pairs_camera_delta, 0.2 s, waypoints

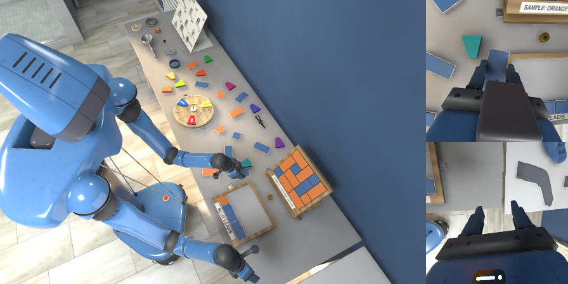R 149 524 1046, 48 59 65, 52 40 -75, 59. L 148 160 1382, 53 32 78, 24 83 -50, 46. Base. Camera 2178, -2 -51 -86

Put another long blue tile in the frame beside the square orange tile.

R: position x=+0 y=+0 z=+0 | L: position x=-11 y=+43 z=-23 rotation rx=-0.4 ry=-3.7 rz=-6.2 grip=-11 | base forward=+0 left=+0 turn_left=+0.0
